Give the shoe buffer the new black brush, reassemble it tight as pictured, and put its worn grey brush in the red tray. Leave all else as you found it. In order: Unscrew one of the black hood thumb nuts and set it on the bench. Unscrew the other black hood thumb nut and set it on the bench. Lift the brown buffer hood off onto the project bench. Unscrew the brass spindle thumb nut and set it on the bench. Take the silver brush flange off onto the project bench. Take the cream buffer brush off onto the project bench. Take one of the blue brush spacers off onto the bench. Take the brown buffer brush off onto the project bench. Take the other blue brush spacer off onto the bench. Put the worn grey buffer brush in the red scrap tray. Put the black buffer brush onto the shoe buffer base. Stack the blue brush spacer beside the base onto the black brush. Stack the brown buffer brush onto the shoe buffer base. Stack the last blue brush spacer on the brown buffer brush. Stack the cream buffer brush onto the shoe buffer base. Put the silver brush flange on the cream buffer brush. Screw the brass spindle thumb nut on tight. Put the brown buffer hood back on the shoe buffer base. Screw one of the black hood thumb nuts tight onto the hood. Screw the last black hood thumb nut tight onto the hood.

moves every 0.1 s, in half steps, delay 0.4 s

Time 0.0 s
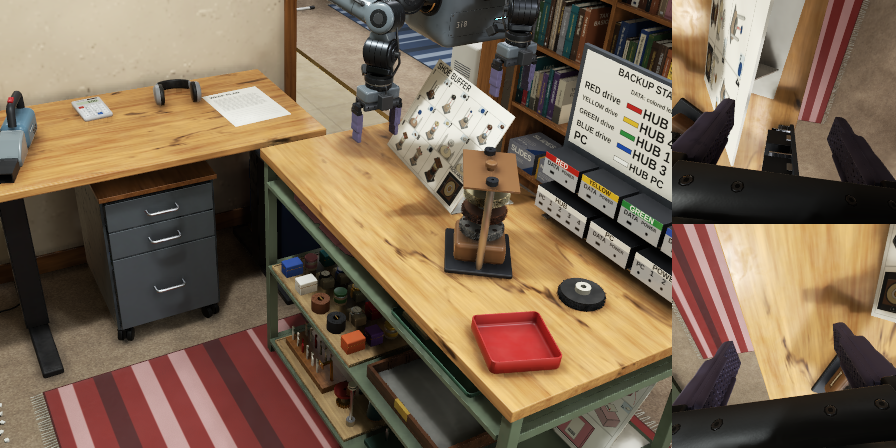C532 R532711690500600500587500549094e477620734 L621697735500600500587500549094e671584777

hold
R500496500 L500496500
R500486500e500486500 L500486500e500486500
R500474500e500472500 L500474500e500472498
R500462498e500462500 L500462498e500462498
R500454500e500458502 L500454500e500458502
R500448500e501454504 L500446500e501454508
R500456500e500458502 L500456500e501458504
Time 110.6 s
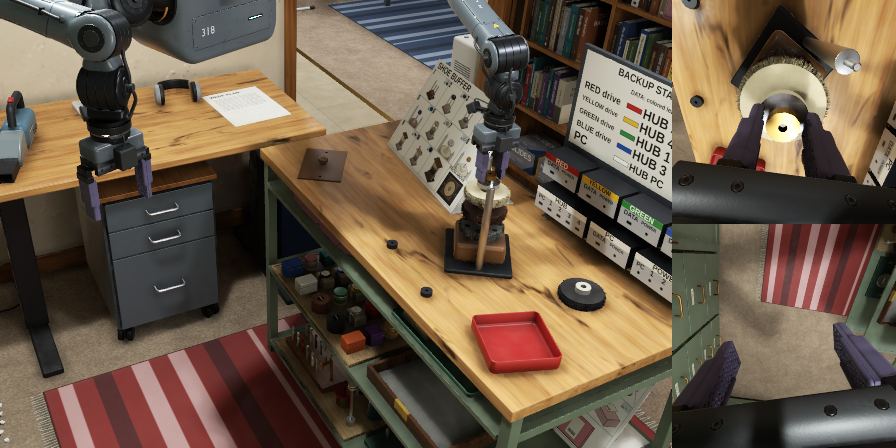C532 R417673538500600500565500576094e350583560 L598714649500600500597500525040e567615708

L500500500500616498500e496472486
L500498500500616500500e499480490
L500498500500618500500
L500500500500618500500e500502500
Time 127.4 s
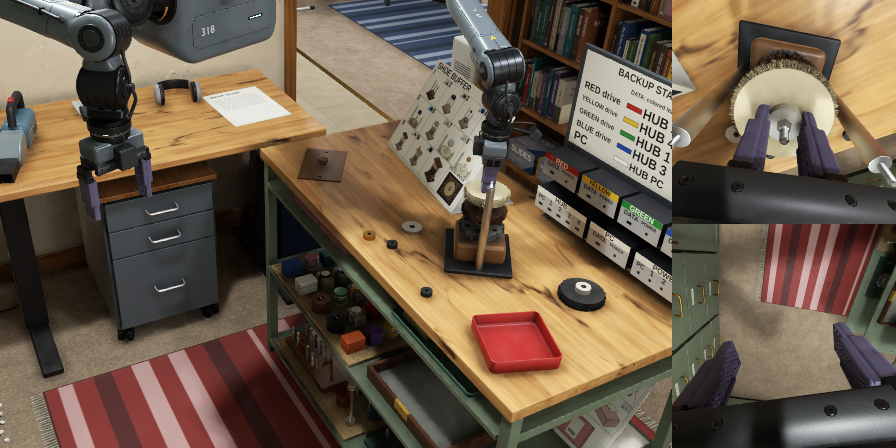C532 R417673538500600500565500576094e350583560 L597721648500600500488500401030e567615705

L500472500
L500440500
L502412500
L497398505
L478408532e500448555
L459434567e497460587
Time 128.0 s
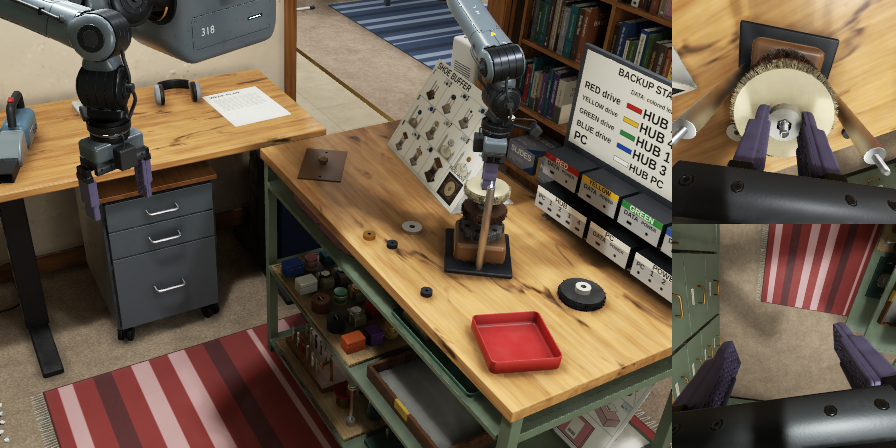C532 R416673538500600500565500576094e350583560 L597717648500600500488500401029e567614706

L441472596e491482615
L433504607
L433540605500498502500
L438566598
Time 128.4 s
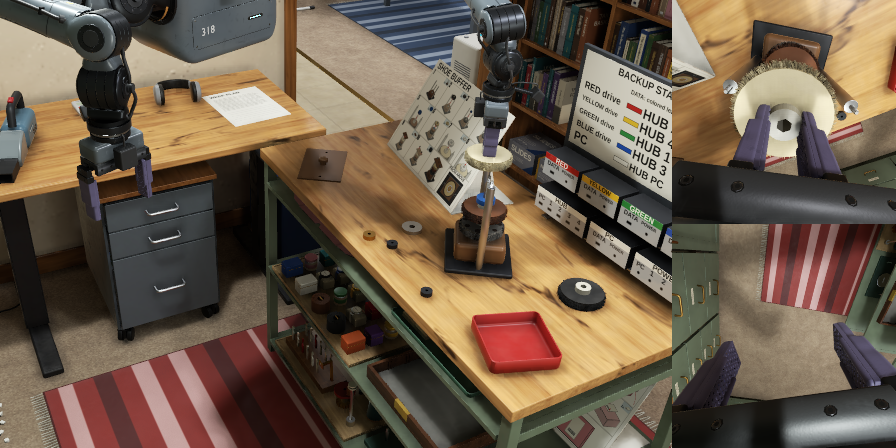C532 R417673538500600500565500576094e350583560 L594697653500600500488500401029e567603714

L444588587
L451600576
L454604572e480530545
L454604572e479534537
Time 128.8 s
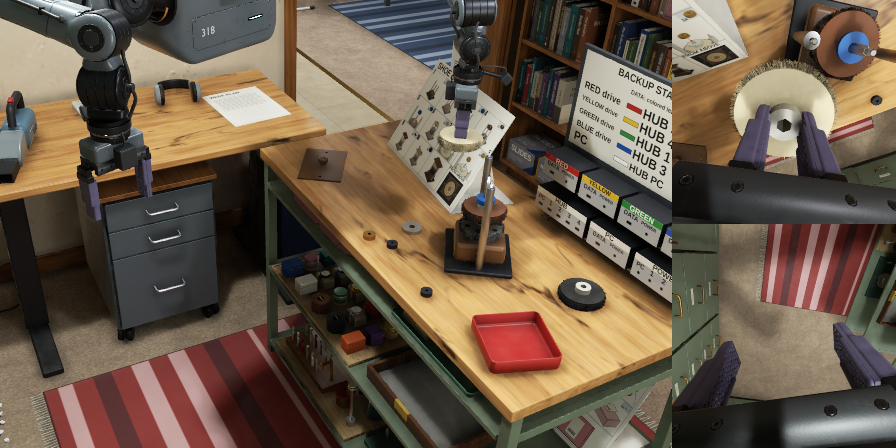C532 R417673538500600500565500576094e350583560 L580701675500600500488500401029e564604739

L454604572e478538540
L454604574e479536533
L456604573500498498500e480538527
L460602569
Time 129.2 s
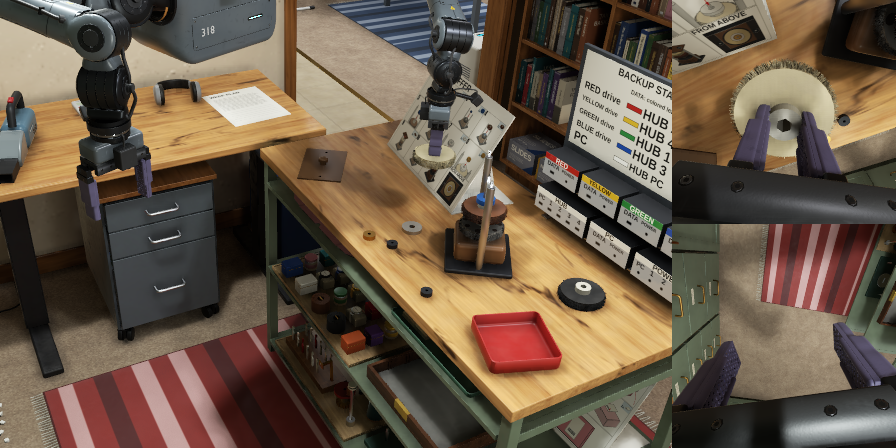C532 R417673538500600500565500576094e350583560 L569723692499600500488500401029e559612752

L469592547
L485576522e500540486
L495554507
L498534502500500500527
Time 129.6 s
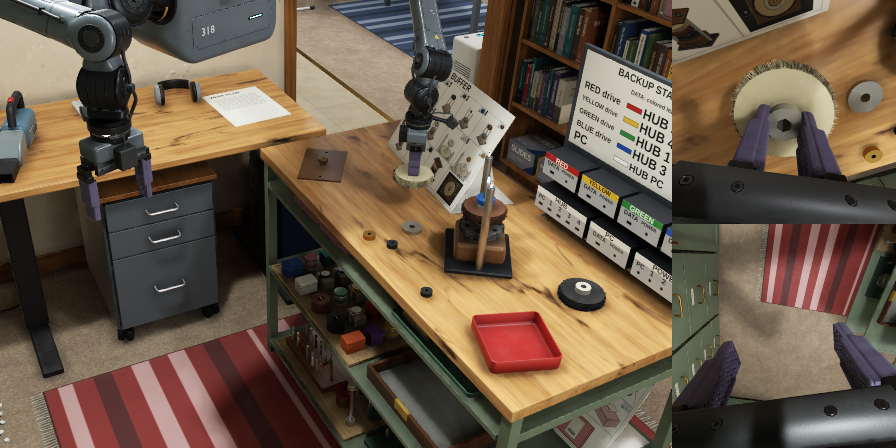C532 R417673538500600500565500576094e350583560 L559746708500600500489500401029e554620759

L502516500
hold
L500500500
hold
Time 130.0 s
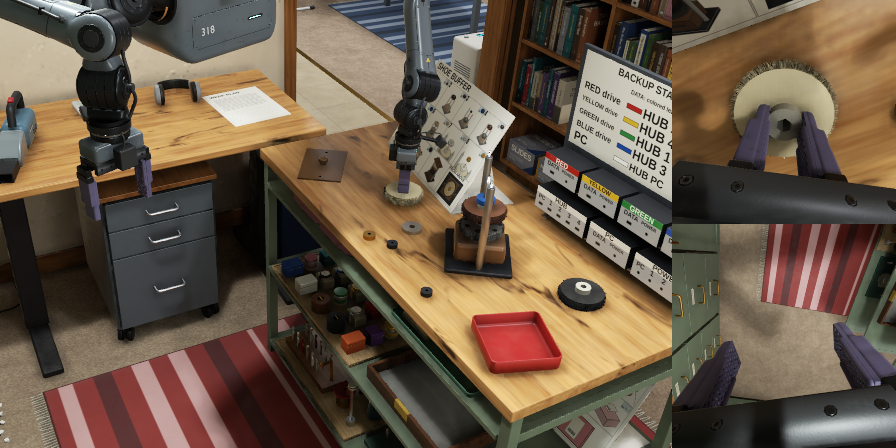C532 R416673538500600500565500576094e350583560 L555761713500600500489500401029e554629756

hold
hold
hold
L502474498500500500510
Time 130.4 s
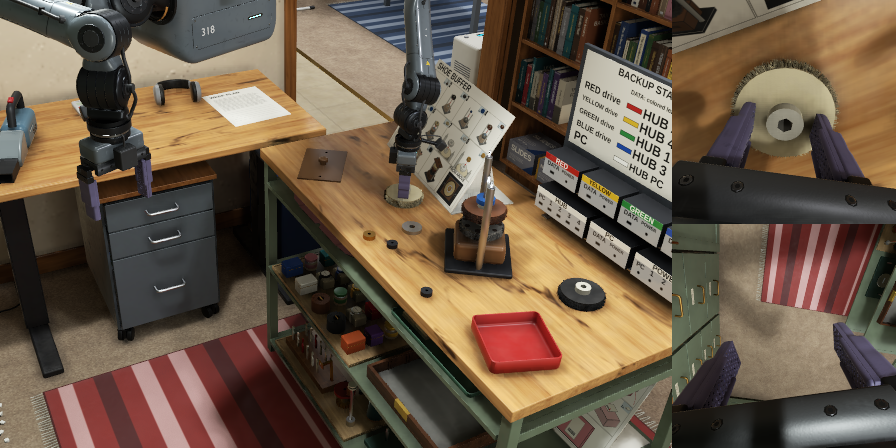C532 R417673538500600500565500576094e350583560 L555763713500600500489500401056e554630755

L505448493
L517426475
L529414453
L544412431
L553418419
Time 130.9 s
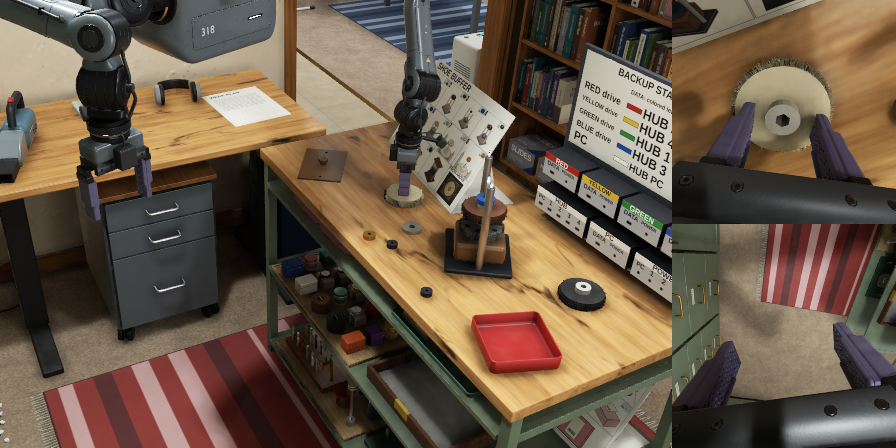C532 R416673538500600500565500576094e350583560 L556759713500600500489500401056e554629756

L554420413
L554420413e530480445
L554420415e531476437
L554420415500502500500e528478433
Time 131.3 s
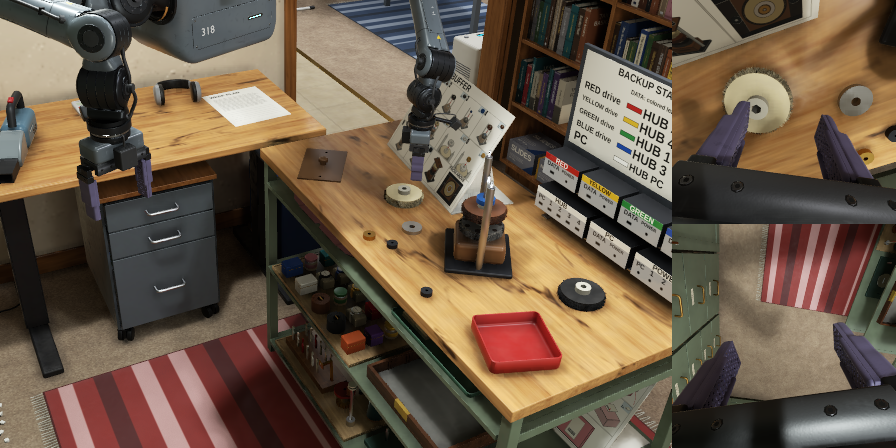C532 R417673538500600500565500576094e350583560 L563740701500600500489500401066e554622758

L552420415e526474431
L554420413
L556424413
Re498500500 L554436411e516460407
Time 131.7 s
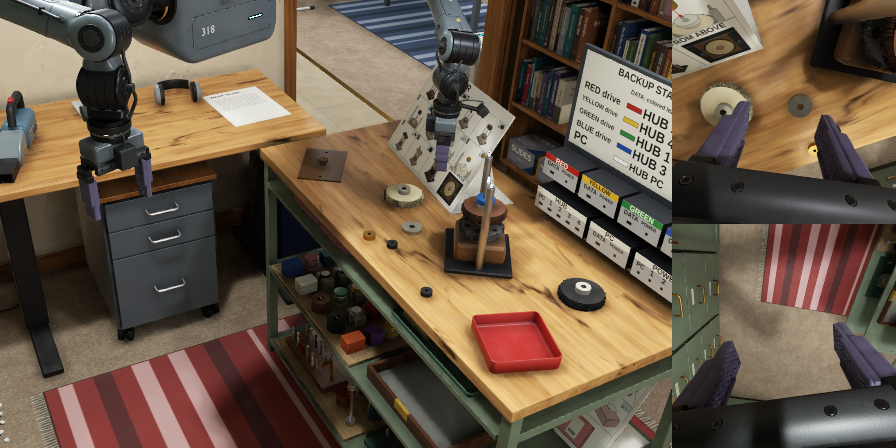C532 R417673538500600500565500576094e350583560 L576723682500600500489500401066e560618747

L555472409e512456389
Re500498500 L557512411e505486382
L536568442
L511606480
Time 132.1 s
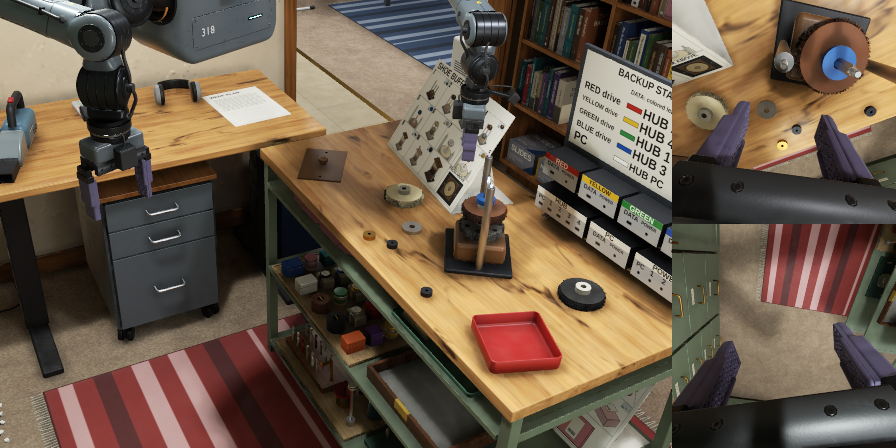C532 R417673538500600500565500576094e350583560 L587705663500600499488499401066e566613731

L502604500
L500582502
L501556504
L498534502
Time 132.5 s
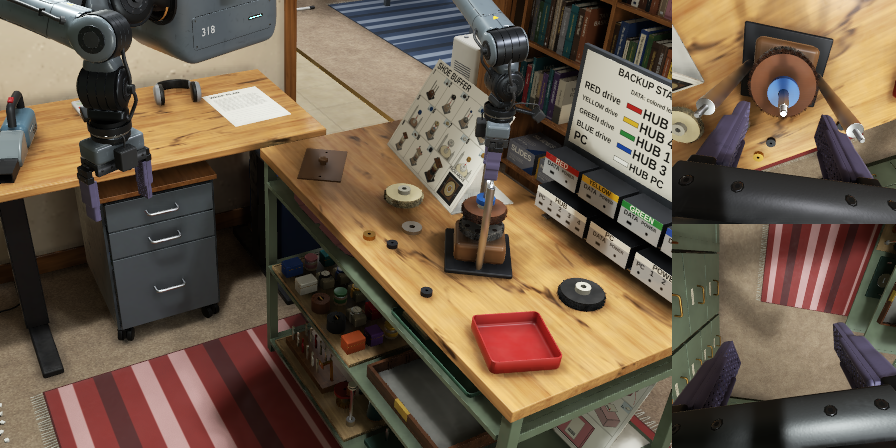C532 R417673538500600500565500576094e350583560 L597712648500600500488500401066e567610709

L500516502
hold
hold
hold
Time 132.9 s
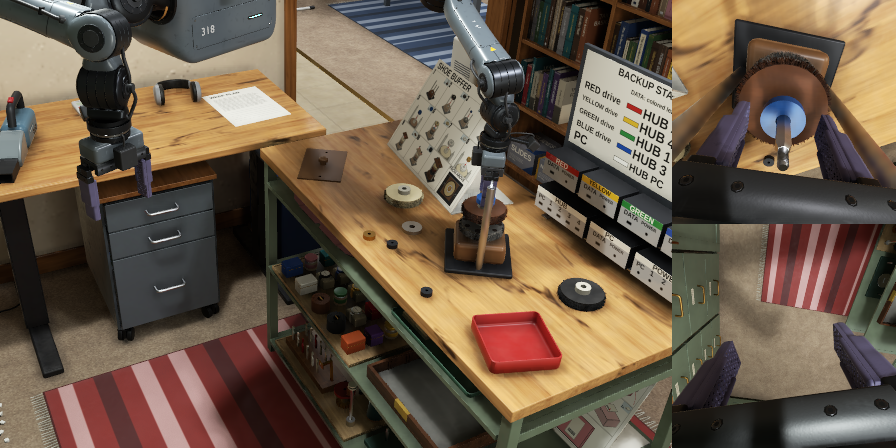C532 R416673538500600500565500576094e350583560 L597728648500600500488500401066e566620704

L498502500500500500460
L498502500500500500460
L500502500500500500460
hold
hold
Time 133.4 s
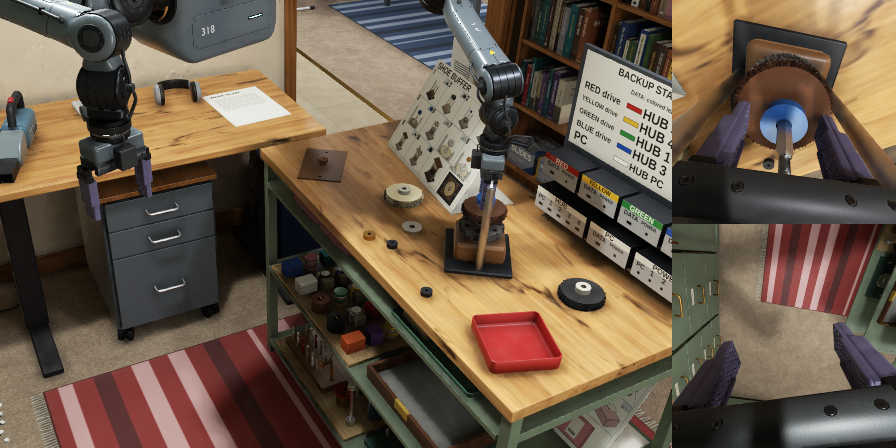C532 R417673538500600500565500576094e350583560 L597729648500600500488500401066e566621703

hold
L500500500500500500460
L500500500500500500460
L500498500500500500490
L500498500500500500490
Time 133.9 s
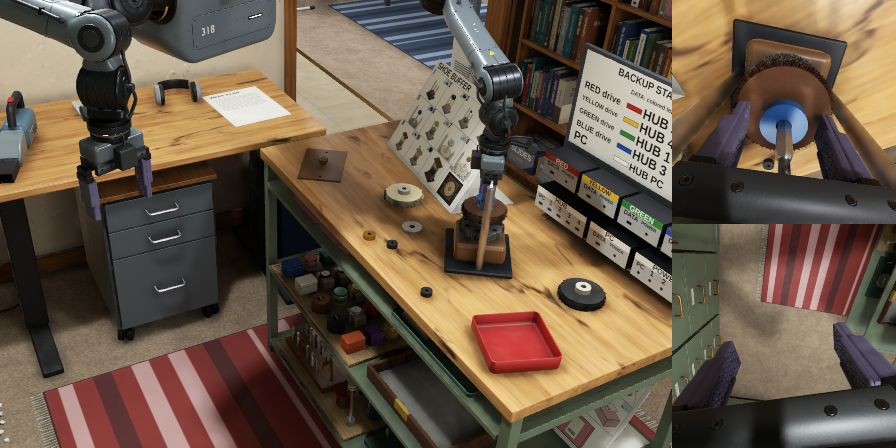C532 R417673538500600500565500576094e350583560 L597730648500600500488500401062e566622703

L500500500500500500490
hold
L500486500
L500458500
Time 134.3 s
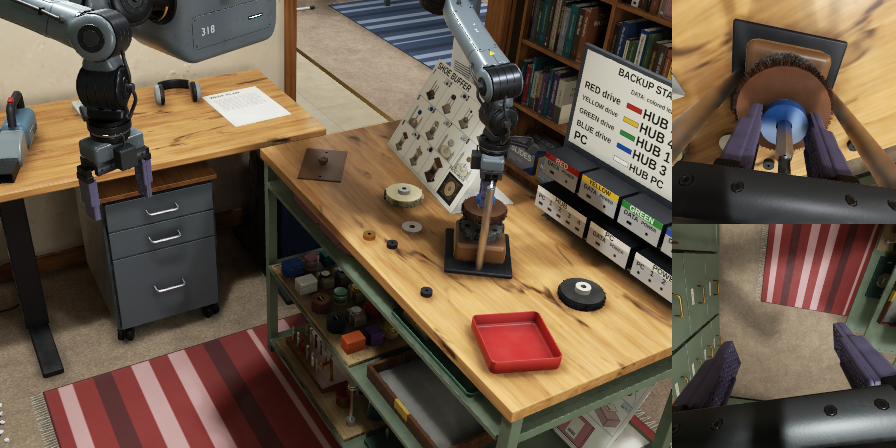C532 R417673538500600500565500576094e350583560 L597730648500600500488500401043e566622703

L502426500
L502402500
L485408510
L456436529
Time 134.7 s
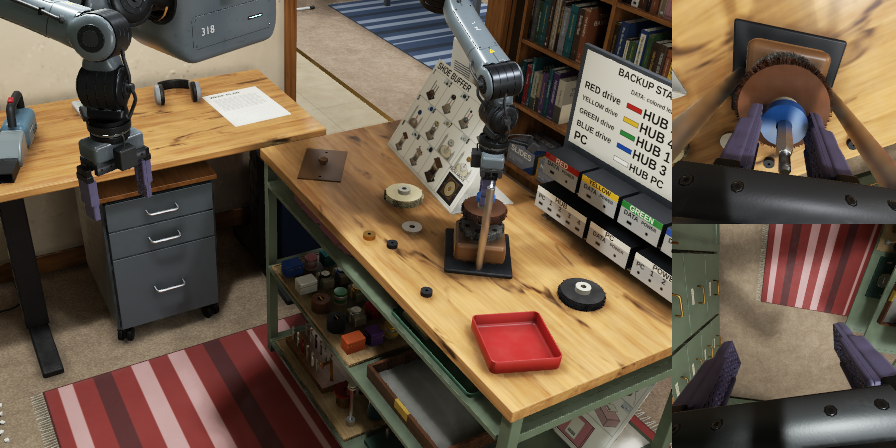C532 R416673538500600500565500576094e350583560 L597727648500600500488500401043e566621704

L430484547
L413536557
L406572561
L406584559500500502500
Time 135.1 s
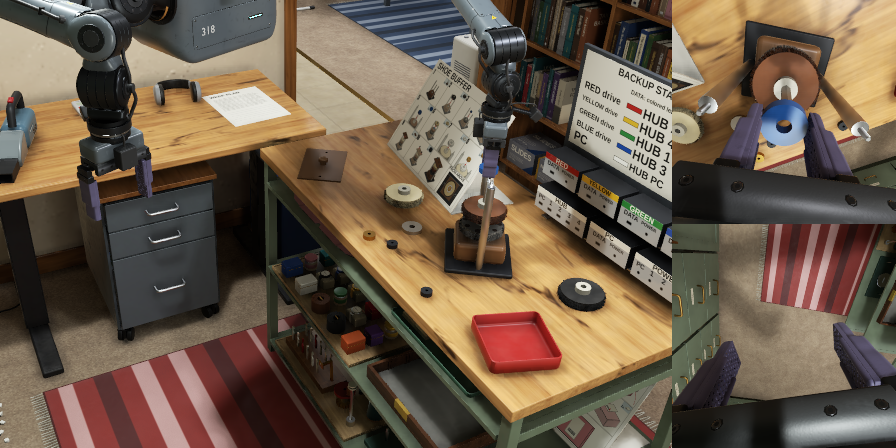C532 R417673538500600500565500576094e350583560 L595708650501600499488499401043e567611711

L412586558e492534540
L415590557
L417594555
L419598551500498500500
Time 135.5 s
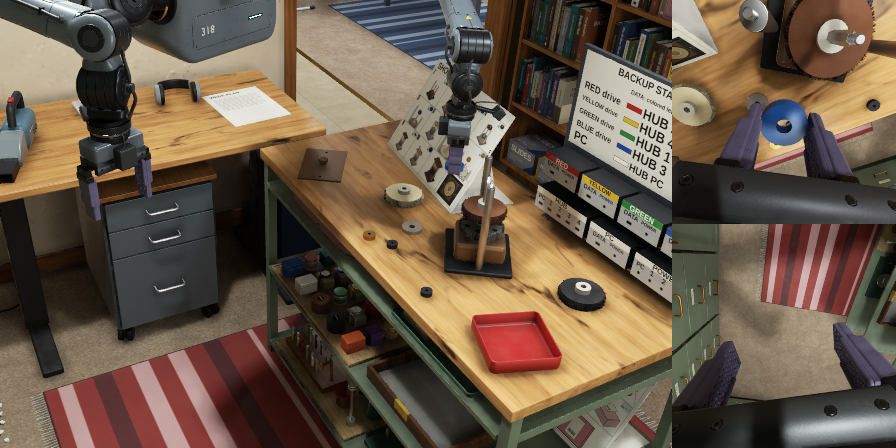C532 R416673538500600500565500576094e350583560 L576717662500600500488500401043e566614726

L423600550
L425600552e487550506
L437594542e487548496
L463584524e488546488
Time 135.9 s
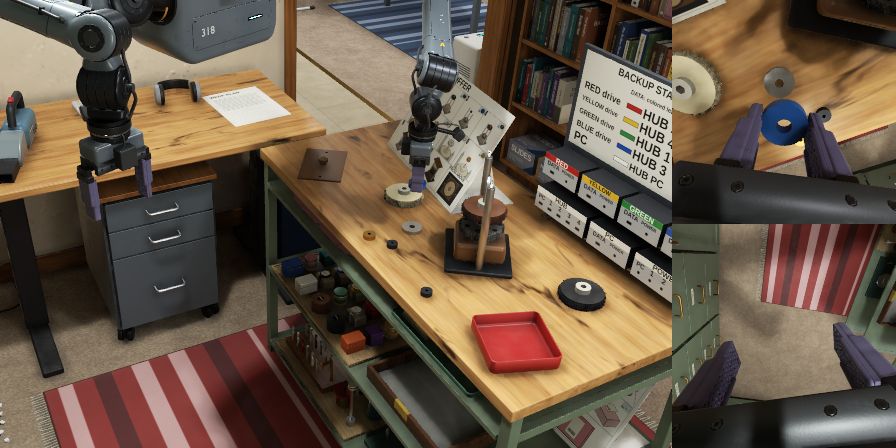C532 R417673538500600500565500576094e350583560 L557738674500600500488500401043e564623733

L485566510e491538483
L494544503
L500524500500500500523
L500510500
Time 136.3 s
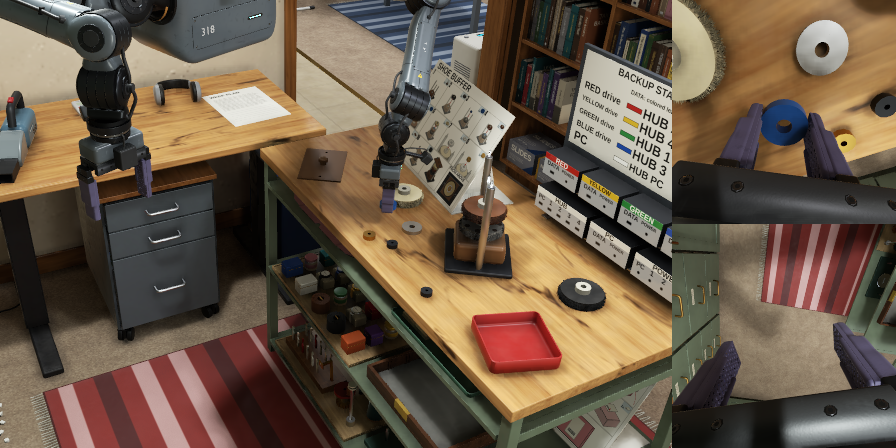C532 R416673538500600500565500576094e350583560 L542759684500600501489501401043e562634733

L502502500
hold
hold
hold
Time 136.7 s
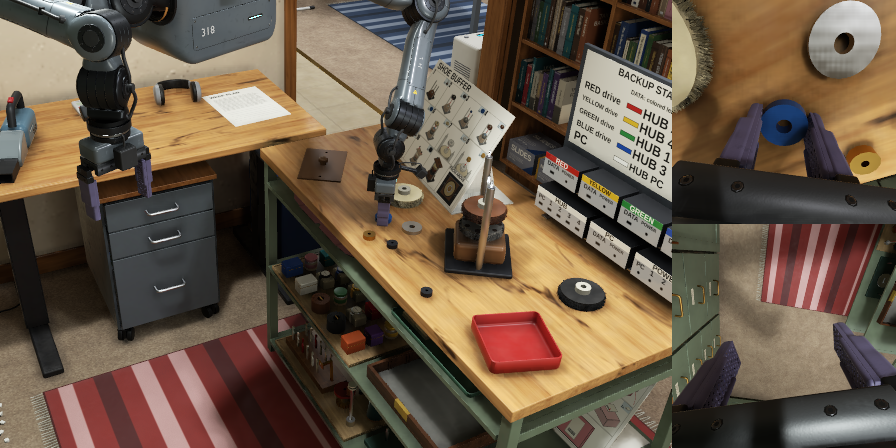C532 R416673538500600500565500576094e350583560 L541768685500600500489500401043e560641730

L500500500
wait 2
L502476500500500500490
L506448497
L524424486
L539410474
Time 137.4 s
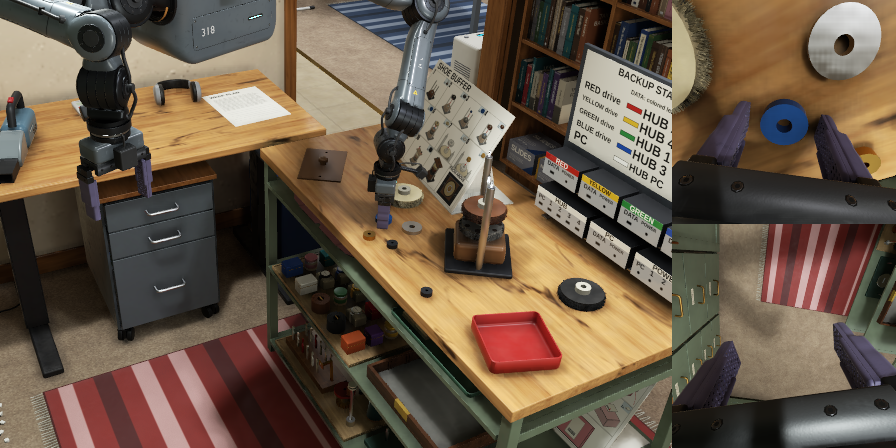C532 R417673538500600500565500576094e350583560 L541768685500600500489500401066e560641730

L557404459e515444504
L570408453e515446492
L576410450e512454486
L576412452e511454482
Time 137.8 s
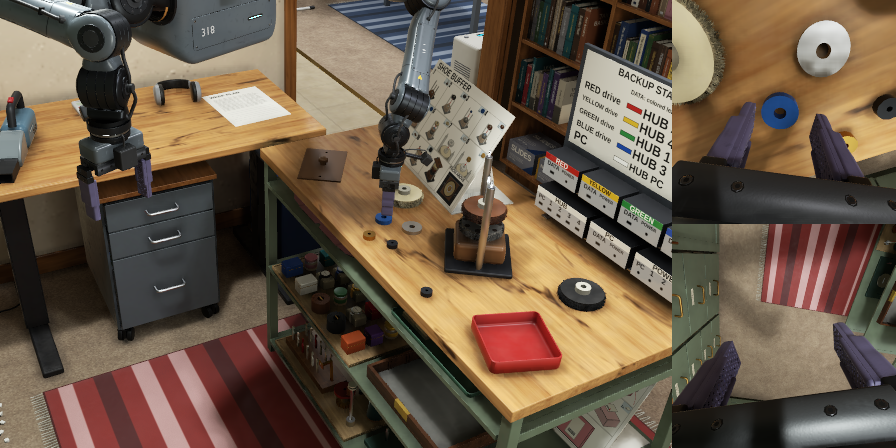C532 R416673538500600500565500576094e350583560 L544755683500600500489500401056e561635734

L576414450500502500500
L577414448
L577416448
L579416448
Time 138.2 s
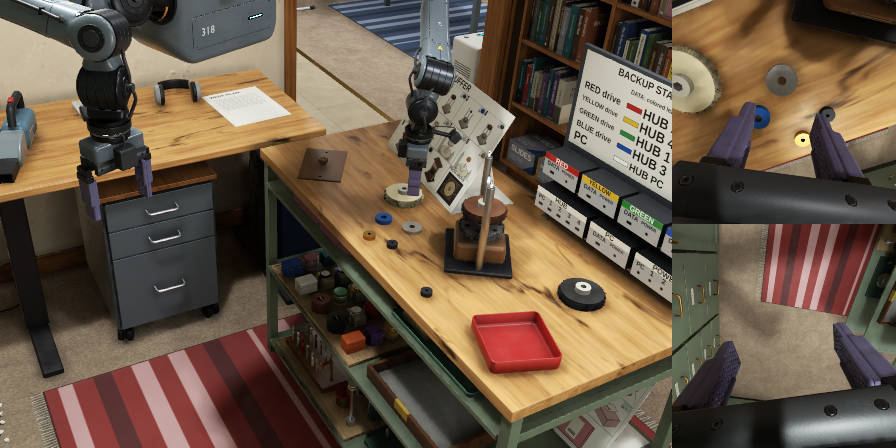C532 R417673538500600500565500576094e350583560 L559735673500600500489500401056e564624733

L579416448
L579426448
L575474448e504484431
L566530454
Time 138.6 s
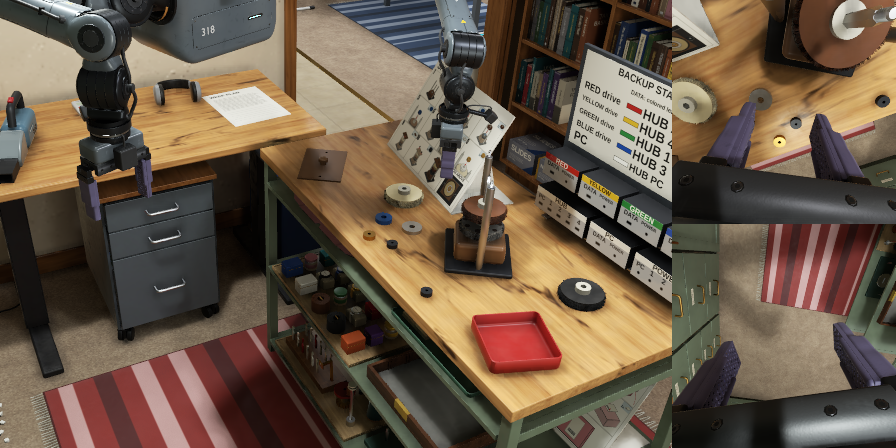C532 R417673538500600500565500576094e350583560 L577716662500600500488500401056e566615728

L541580474
L513608492
L498604502
L498580502
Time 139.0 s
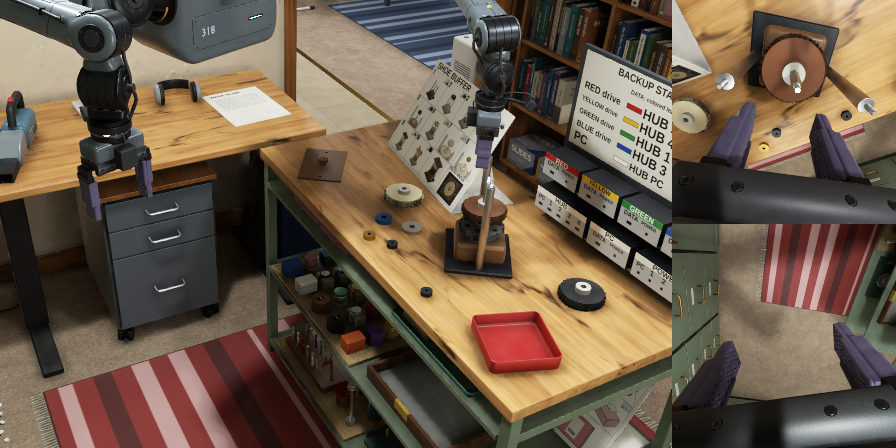C532 R417673538500600500565500576094e350583560 L594706650500600500488500401056e567609715

L500554502
L500532502
L500514502
hold
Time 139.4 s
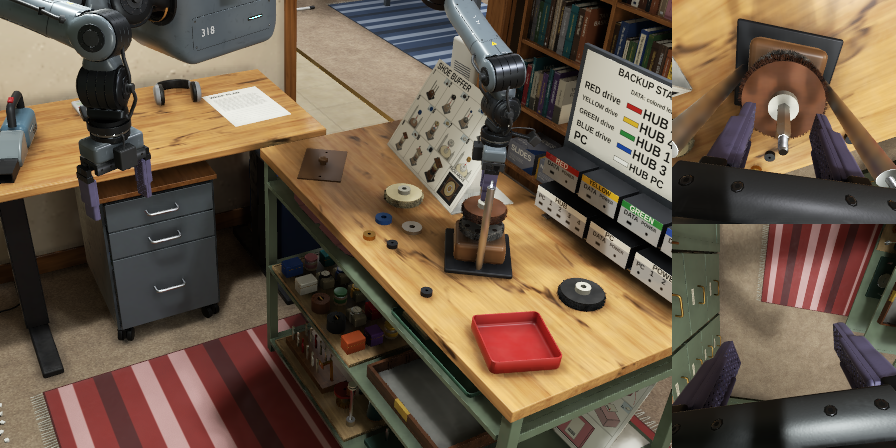C532 R416673538500600500565500576094e350583560 L597726648500600500488500401056e566619705

hold
hold
L500502500500500500460
L500504498500500500460
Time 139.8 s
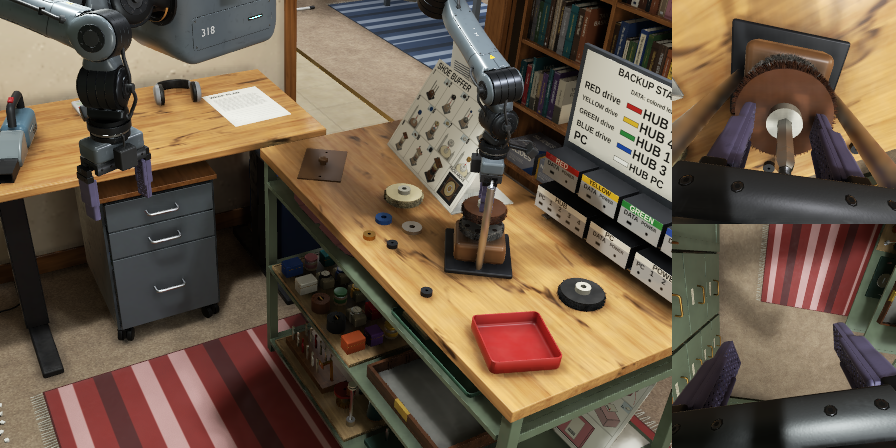C532 R417673538500600500565500576094e350583560 L597732648500600500488500401056e565624703

L498502498500500500460
hold
L502500500500500500460
L502500500500500500468
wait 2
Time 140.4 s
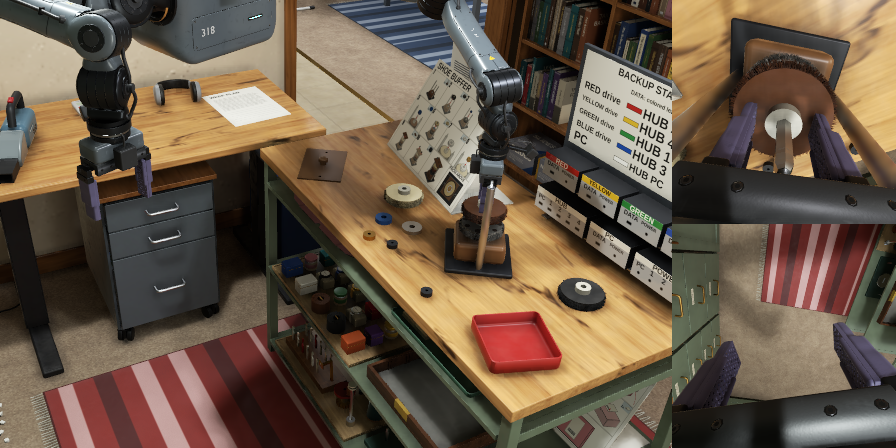C532 R417673538500600500565500576094e350583560 L597732648500600500488500401046e565624703

L500500500
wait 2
L500476500
L500446500
L502418500
L502402500e507440521
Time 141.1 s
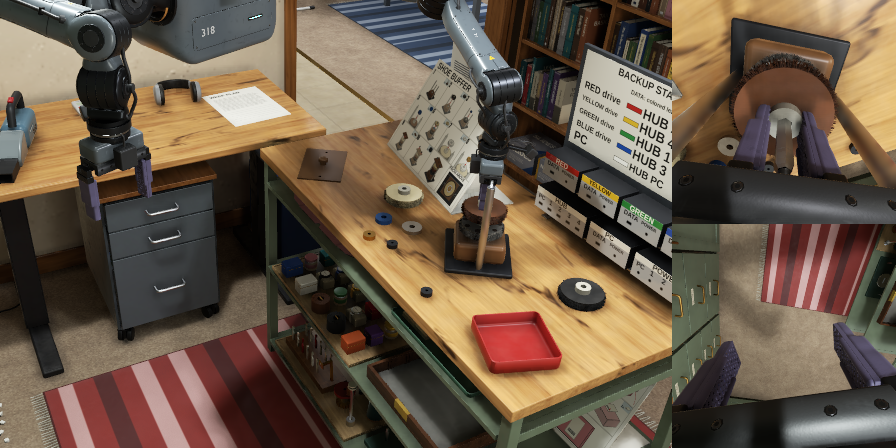C532 R417673538500600500565500576094e350583560 L597732648500600500488500401029e565624703

L502394500
L498394502
L487404520e499442536
L474418544e497430559
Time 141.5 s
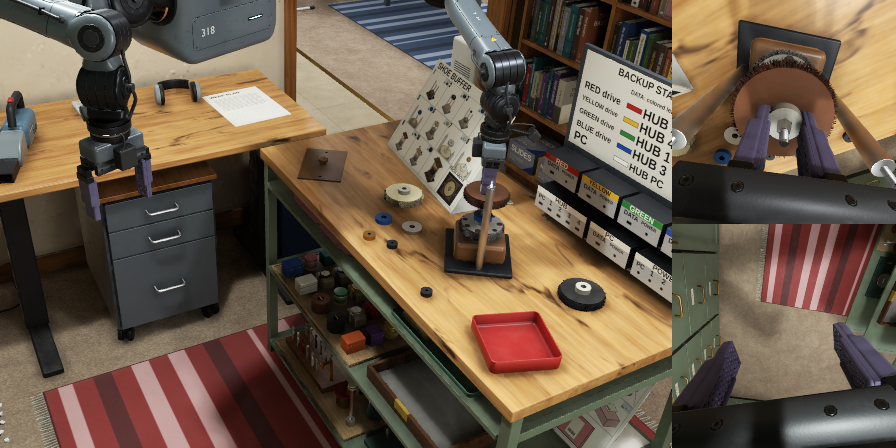C532 R416673538500600500565500576094e350583560 L597719648500600500488500401029e566619706

L457452577e493452586
L442486600e488484609
L434518611e481512618
L437530606e474522613
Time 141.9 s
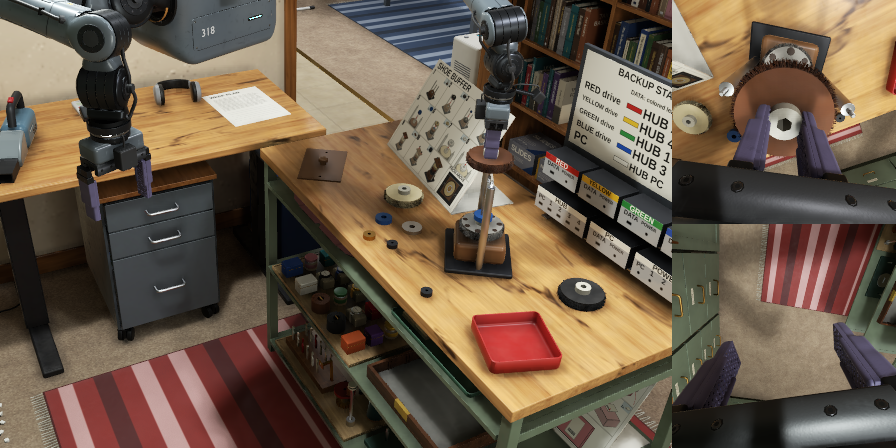C532 R417673538500600500565500576094e350583560 L595697651501600500488500401029e567605713

L440548600
L443562595
L445568593
L447570593
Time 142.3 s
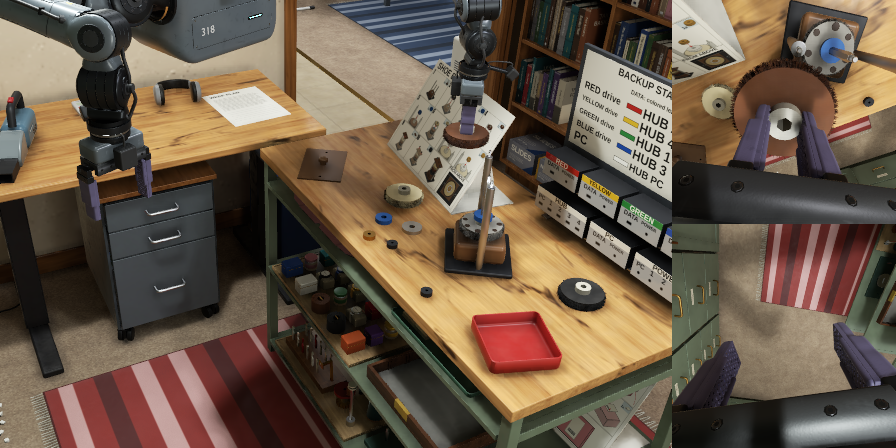C532 R417673538500600500565500576094e350583560 L583695673501600500488500401029e564600736

L447572591
L445572591
L447570591
L447570591
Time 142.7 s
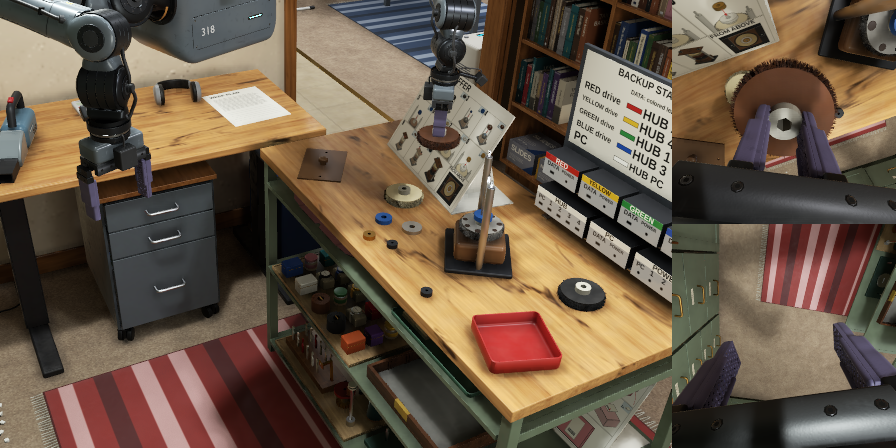C532 R417673538500600500565500576094e350583560 L570709694500600500488500401029e557608756

L447570591500498500500
L447570591e456498543
L447570591e470490529
L447570593e483490519
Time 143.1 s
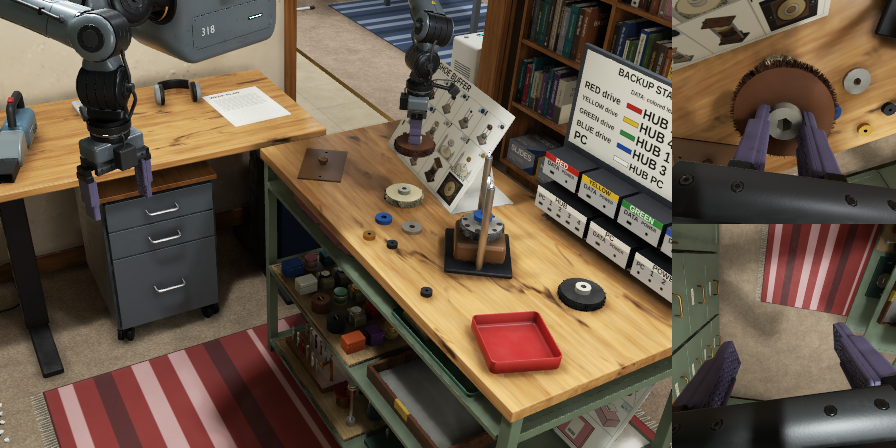C532 R417673538500600500565500576094e350583560 L558725714500600500488500401029e545614772

L449570591e493496507
L452570584e506506497
L469566553
L485562524
